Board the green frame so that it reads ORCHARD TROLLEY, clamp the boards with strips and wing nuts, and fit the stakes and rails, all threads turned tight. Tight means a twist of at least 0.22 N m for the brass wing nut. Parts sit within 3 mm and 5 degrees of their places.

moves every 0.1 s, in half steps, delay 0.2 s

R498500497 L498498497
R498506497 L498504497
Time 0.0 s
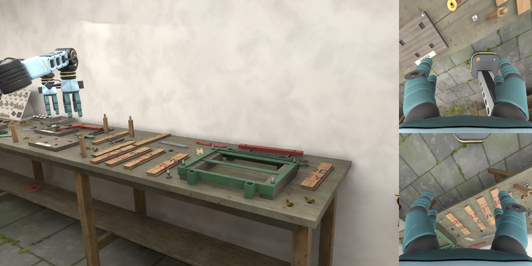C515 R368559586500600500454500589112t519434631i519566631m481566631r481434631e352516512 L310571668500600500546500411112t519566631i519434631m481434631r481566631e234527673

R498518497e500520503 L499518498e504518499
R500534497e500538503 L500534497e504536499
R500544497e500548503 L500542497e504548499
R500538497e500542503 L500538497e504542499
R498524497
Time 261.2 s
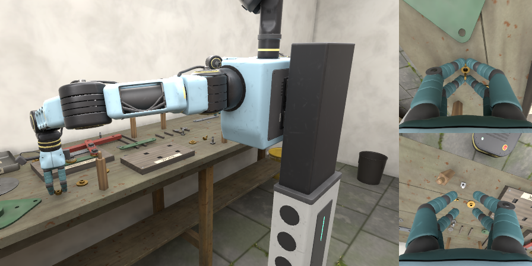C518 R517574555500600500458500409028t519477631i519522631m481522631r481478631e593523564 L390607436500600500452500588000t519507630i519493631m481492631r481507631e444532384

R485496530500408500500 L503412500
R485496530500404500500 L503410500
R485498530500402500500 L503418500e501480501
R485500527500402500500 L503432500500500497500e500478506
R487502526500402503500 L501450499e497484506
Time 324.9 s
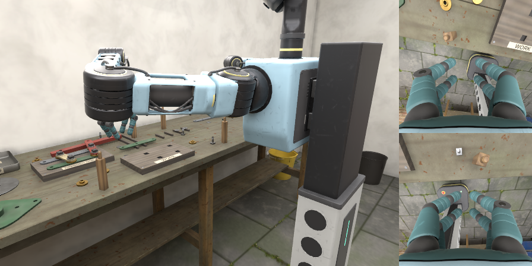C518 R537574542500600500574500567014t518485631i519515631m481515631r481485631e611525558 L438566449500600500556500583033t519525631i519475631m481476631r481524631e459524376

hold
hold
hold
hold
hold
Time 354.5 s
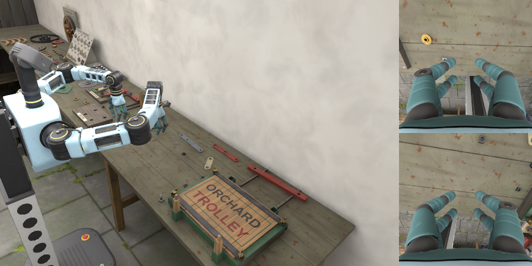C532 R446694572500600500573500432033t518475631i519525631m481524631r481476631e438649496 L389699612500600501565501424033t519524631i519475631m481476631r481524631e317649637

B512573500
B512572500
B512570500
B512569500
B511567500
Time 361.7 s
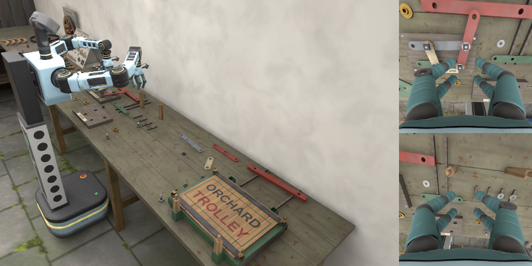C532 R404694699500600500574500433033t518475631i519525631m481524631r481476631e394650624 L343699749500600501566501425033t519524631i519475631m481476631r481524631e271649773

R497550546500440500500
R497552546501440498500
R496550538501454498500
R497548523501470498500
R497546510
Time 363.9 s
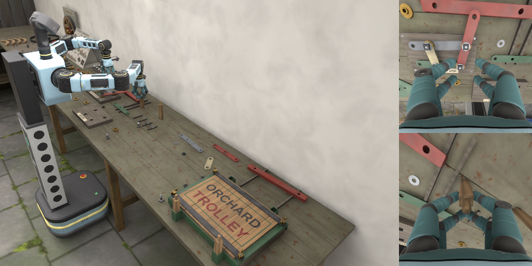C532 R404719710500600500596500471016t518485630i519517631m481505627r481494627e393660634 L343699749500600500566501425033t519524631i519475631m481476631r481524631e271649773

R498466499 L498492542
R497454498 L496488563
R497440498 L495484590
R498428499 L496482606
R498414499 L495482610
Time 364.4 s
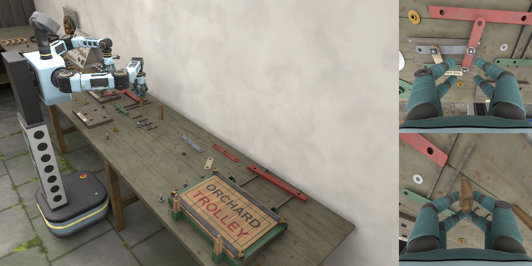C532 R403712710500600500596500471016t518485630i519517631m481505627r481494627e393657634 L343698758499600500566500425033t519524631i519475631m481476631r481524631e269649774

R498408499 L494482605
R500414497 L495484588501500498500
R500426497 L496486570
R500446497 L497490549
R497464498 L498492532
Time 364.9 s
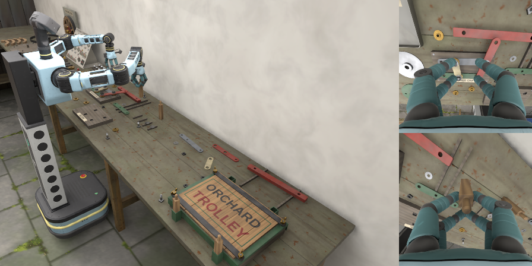C532 R404694710500600500596500471016t518485630i519517631m481505627r481494627e392650635 L343695779500600500566500425033t519524631i519475631m481476631r481524631e267649774

R497480498 L501496516
hold
R500496497
L498498499
hold
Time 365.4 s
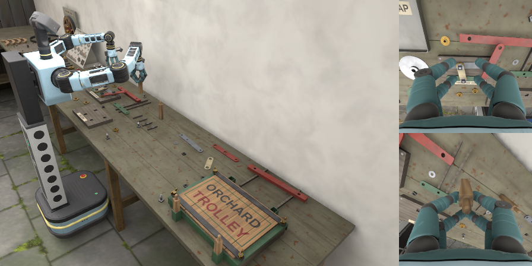C532 R403690710500600500596500471016t518485630i519517631m481505627r481494627e392648635 L343694784500600500566500425033t519524631i519475631m481476631r481524631e267648774

hold
B496499500
B485496499
B469491497
B456487496
B450486496
B451486496
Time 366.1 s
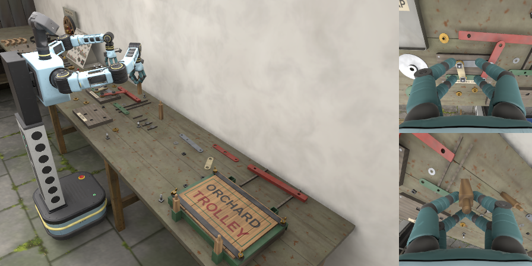C532 R399690704500600499596500470016t518485630i519517631m481505627r481494627e385648624 L339695778500600500565500424033t519524631i519475631m481476631r481524631e261648765

B459488497
B472492498
B488496499
B498496500
B502491500
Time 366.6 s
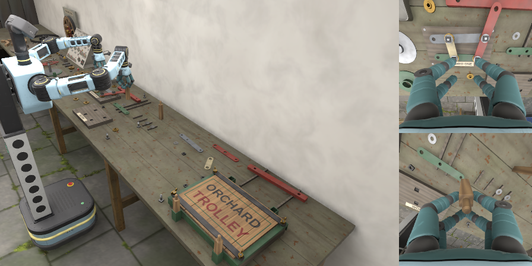C532 R387689682500600500595500469016t518485630i519517631m481505627r481494627e374648608 L327693757500600501564500424033t519524631i519475631m481476631r481524631e252649749

B501483500
B500474500
Rt500516494m500486493r500514493 B499467500
B500461500
B500455500
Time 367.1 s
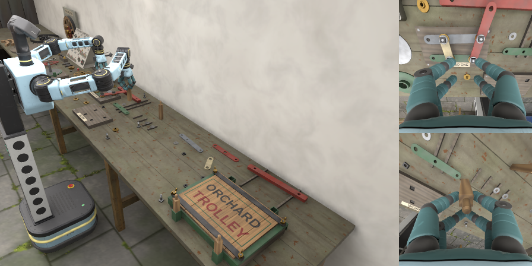C532 R392689677500600500595500470016t518485630i519517631m481505627r481494627e381648600 L333694752500600500565500424033t519524631i519475631m481476631r481524631e258648741

B500449500
Rm500487493r500513493 B500444500
Rt500516494i500474487 B500440500
Rt500515494m500488493r500512493 B500436500
Rm500488494r500512494 B500432499
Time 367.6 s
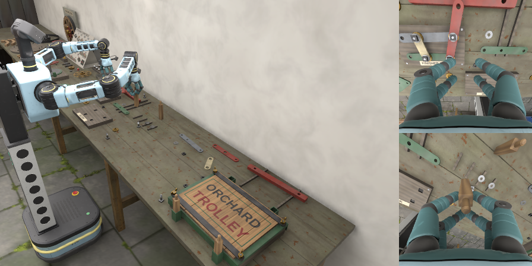C532 R411690654500600500595500469016t518484631i519516631m481505627r481494627e398648578 L351694728500600500564500424033t519524631i519475631m481476631r481524631e275648719

B500430499
B500429500
R500500497 B500428500
Ri500475488m500489494r500511494 B500428500
B500428500
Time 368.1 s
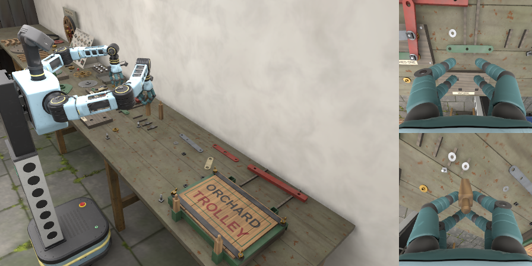C532 R434690624500600500595500469016t518484631i519516631m481505627r481494627e421648549 L375694699500600500564500423033t519524631i519475631m481476631r481524631e299648690

B500430500
B500432500
B500436500
B500440500
B500444500
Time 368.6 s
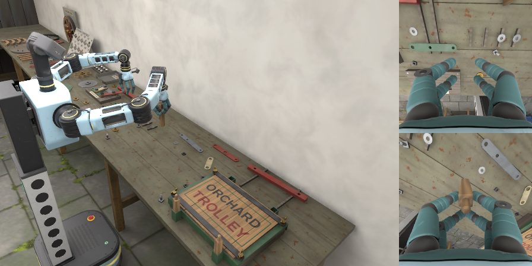C532 R455690597500600500595500469016t518484631i519516631m481505627r481494627e444648520 L396694672500600500564500423033t519524631i519475631m481476631r481524631e322648661

B500449500
B500455500
B500461499
B500467500
B500474500
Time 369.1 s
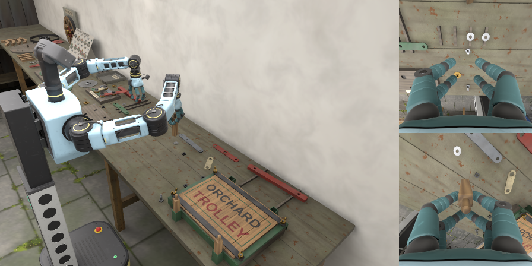C532 R472690576500600500595500469016t518484631i519516631m481505627r481494627e460648500 L413694650500600500564500423033t519524631i519475631m481476631r481524631e338648641

B500482500
B500489500
B501496500
B508499500
B520499500
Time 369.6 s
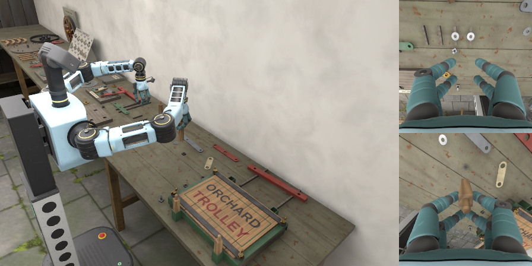C532 R479690567500600500595500469016t518484631i519516631m481505627r481494627e466648493 L420694642500600500564500423033t519524631i519475631m481476631r481524631e343648634

B532497500
B540497500
B543496500
B542496501
B537497501
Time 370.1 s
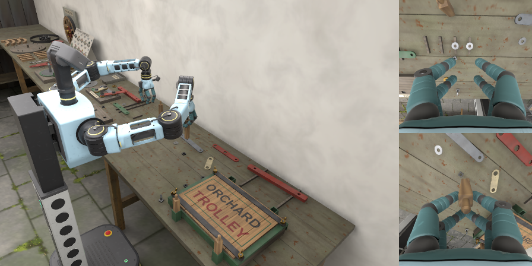C532 R491690576500600500595500469016t518484631i519516631m481505627r481494627e479648503 L432694651500600500564500423033t519524631i519475631m481476631r481524631e358649643

B528498500
B516498500
hold
Rt500514495
hold
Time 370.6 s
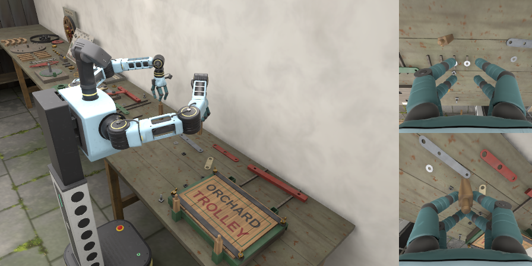C532 R504690585500600500595500469016t518484631i519516631m481505627r481494627e490648509 L444694659500600500565500424033t519524631i519475631m481476631r481524631e367648650

hold
hold
hold
hold
hold
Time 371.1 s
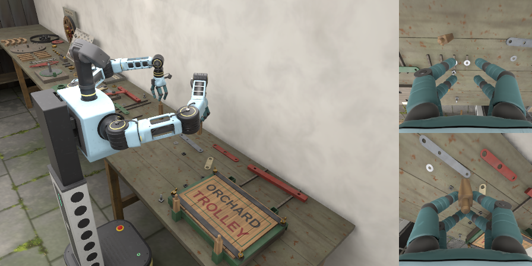C532 R503690584500600500595500469016t518484631i519516631m481505627r481494627e490648509 L443694659500600500564500423033t519524631i519475631m481476631r481524631e367648650

hold
hold
hold
hold
hold
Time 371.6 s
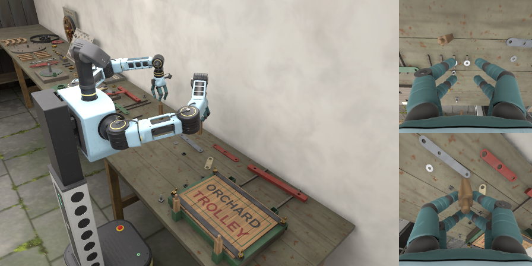C532 R503690584500600500595500469016t518484631i519516631m481505627r481494627e490648509 L443694659500600500564500424033t519524631i519475631m481476631r481524631e367648650

L496504505500496500500
L493512515500492500500
Ri500476489m500490495r500510495 L489528534500486500500
L483542550500480500500
L480550561500474500500
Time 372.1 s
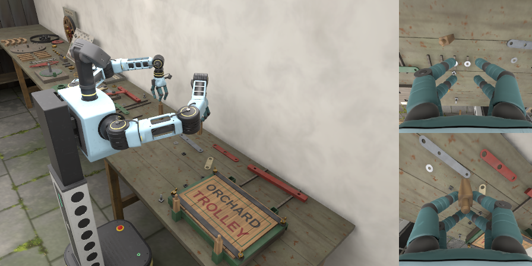C532 R503690584500600500595500469016t518484631i519516631m481505627r481494627e490648509 L443696661500600500567500426033t519524631i519475631m481476631r481524631e367649650

L479552560500474500500
L483550548501480498500
L488548531501486498500
L493546515
L496546505
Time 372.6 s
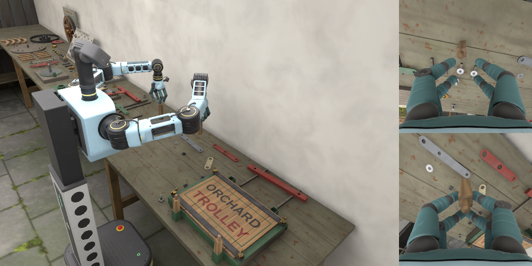C532 R503690584500600500595500469016t518484631i519516631m481505627r481494627e490648509 L439707673500600500578500438033t519524631i519475631m481476631r481524631e365654651

L498546499
L498546499
L498538499
L498528499
L500516497
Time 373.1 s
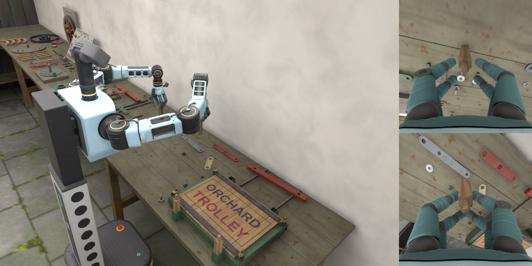C532 R503690584500600500595500469016t518484631i519516631m481505627r481494627e490648509 L439717674500600500579500439033t519524631i519475631m481476631r481524631e365657651

hold
hold
L498498496t500494500i500507500m500505500r500494500
Lt500488500i500512500m500511500r500488500
Lt500497500i500504499m500503500r500497500
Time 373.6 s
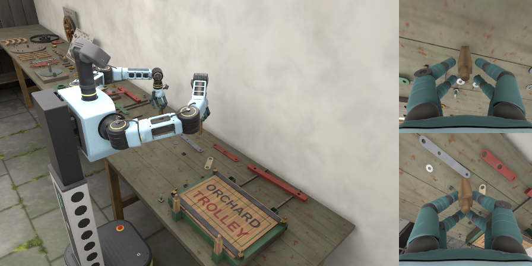C532 R503690584500600500595500469016t518484631i519516631m481505627r481494627e490648509 L439719674500600500579500439030t519523631i519477632m481476631r481523631e365658651

Lt500492497i500514495m500513496r500487496
Lt500486493i500523489m500521490r500479490
Lt500480491i500529485m500527486r500472485
Lm500519490r500481489
Lt500481492i500530485m500516492r500484491
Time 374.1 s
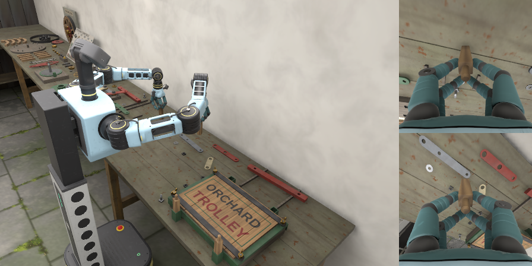C532 R503690584500600500595500469016t518484631i519516631m481505627r481494627e490648509 L439719673500600500579500439016t519516630i519484630m481494626r481505626e365658651

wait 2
R498500499500506500500 L498490499
R496500499500514500500 L498478499
R493500499500530500500 L498466499
R489498501500546500500 L500454497
R488498503500558500500 L500440497
R488498503500564500500 L502428491
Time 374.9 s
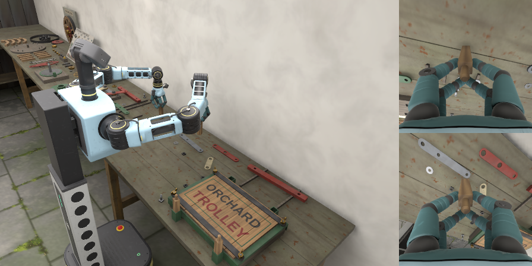C532 R502690584500600500591500459016t518484631i519516631m481505627r481494627e490648510 L439715674500600500579500439016t519516630i519484631m481495627r481505627e365657651

R488498503500560500500 L515422468500504500500
R489498501501550498500 L530424442500510500500
R493498499501536498500 L546436414502516501500
R494500498500524500500 L556450399500518503500
R497500498 L561460390499520502500
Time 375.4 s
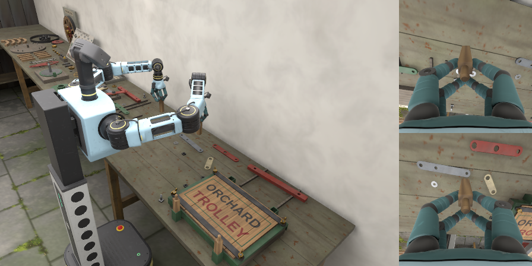C532 R500690586500600500567500426016t518484631i519516631m481505627r481494627e490648510 L442701668501600500577499436016t519516630i519484631m481495627r481505627e368651650

R497500498500506500500 L562466388500520500500e560478476
L557470395500520500500
L549472404500518500500
L540476420498514499500
L533480435498512499500
